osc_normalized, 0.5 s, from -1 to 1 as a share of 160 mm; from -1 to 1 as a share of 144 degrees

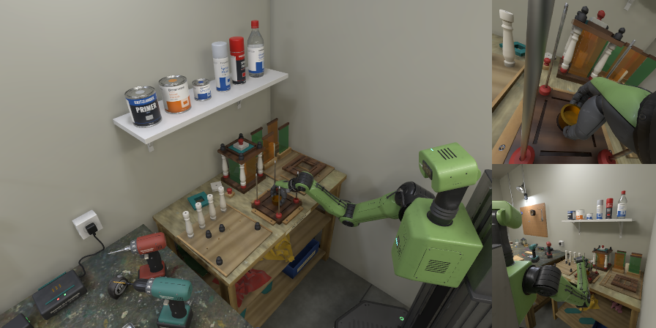R 594 -343 51, 23 5 -97, 66 -74 12, 44, tips 15 17 124, 24 76 126, 6 76 125, -10 38 58. Base. Camera 425 756 1067, 23 -78 -58, -97 -24 -5

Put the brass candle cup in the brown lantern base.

[0.012, 0.009, -0.026, 0.000, 0.001, 0.004, 0.39, 0.000, 0.000, 0.000, 0.000, 0.000, 0.000, 0.000, 0.000, 0.000, 0.000, 0.000, 0.000, 0.000, 0.000, 0.000]
